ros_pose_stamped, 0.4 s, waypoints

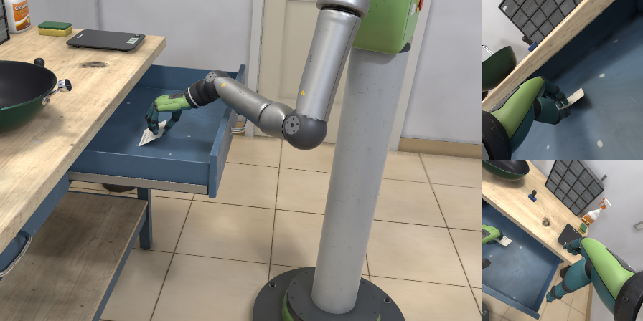R 514 0 1109, 0 0 -100, 91 41 0, 96, tips 15 -12 123, 21 106 124, 4 106 125, -13 107 122, -28 104 102. L 512 268 761, 29 11 -95, -89 -32 -31, 6, tips 15 -36 125, 21 -56 125, 3 -57 125, -13 -53 121, -27 -53 109. Camera -247 1387 1421, 36 -80 -49, -90 -44 5
right_pose: {position: {x: 0.5140, y: -0.0003, z: 1.1091}, orientation: {x: -0.544, y: -0.839, z: 0.000, w: 0.000}}
right_gripper: {position: 0.0960}
right_thumb: {thumb_x: 0.0149, thumb_y: -0.0120, thumb_z: 0.1231}
right_index: {index_x: 0.0211, index_y: 0.1056, index_z: 0.1242}
right_middle: {middle_x: 0.0039, middle_y: 0.1063, middle_z: 0.1253}
right_ring: {ring_x: -0.0126, ring_y: 0.1067, ring_z: 0.1216}
right_little: {little_x: -0.0282, little_y: 0.1043, little_z: 0.1022}
left_pose: {position: {x: 0.5118, y: 0.2678, z: 0.7607}, orientation: {x: -0.809, y: 0.567, z: -0.089, w: 0.129}}
left_gripper: {position: 0.0063}
left_thumb: {thumb_x: 0.0153, thumb_y: -0.0356, thumb_z: 0.1251}
left_index: {index_x: 0.0208, index_y: -0.0564, index_z: 0.1252}
left_middle: {middle_x: 0.0035, middle_y: -0.0575, middle_z: 0.1248}
left_ring: {ring_x: -0.0126, ring_y: -0.0528, ring_z: 0.1209}
left_little: {little_x: -0.0272, little_y: -0.0530, little_z: 0.1095}

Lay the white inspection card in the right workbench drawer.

right_pose: {position: {x: 0.5141, y: -0.0002, z: 1.1091}, orientation: {x: -0.544, y: -0.839, z: 0.000, w: 0.000}}
left_pose: {position: {x: 0.5090, y: 0.2672, z: 0.7535}, orientation: {x: -0.809, y: 0.568, z: -0.088, w: 0.128}}
left_gripper: {position: 0.0000}
left_thumb: {thumb_x: 0.0152, thumb_y: -0.0377, thumb_z: 0.1251}
left_index: {index_x: 0.0207, index_y: -0.0554, index_z: 0.1252}
left_middle: {middle_x: 0.0035, middle_y: -0.0566, middle_z: 0.1249}
left_ring: {ring_x: -0.0126, ring_y: -0.0529, ring_z: 0.1209}
